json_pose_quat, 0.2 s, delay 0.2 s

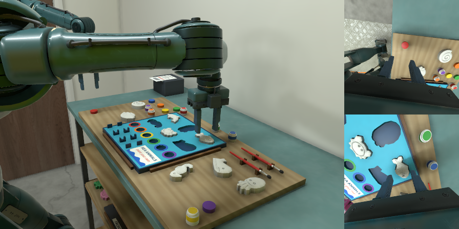R 545 -182 77, 0 0 -100, 96 -27 0, 47. L 357 249 134, 0 0 -100, 98 -21 0, 41. Base. Camera 3 -742 431, 55 75 -38, 81 -59 1
{"right": {"position": [0.545, -0.182, 0.077], "rotation": [0.001, 0.798, 0.603, 0.000], "gripper": 0.047}, "left": {"position": [0.357, 0.249, 0.134], "rotation": [0.000, -0.779, -0.627, -0.001], "gripper": 0.041}, "base": [0.000, 0.000, 0.000]}

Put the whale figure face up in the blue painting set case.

{"right": {"position": [0.503, -0.268, 0.095], "rotation": [0.000, 0.864, 0.504, -0.002], "gripper": 0.056}, "left": {"position": [0.356, 0.249, 0.135]}}
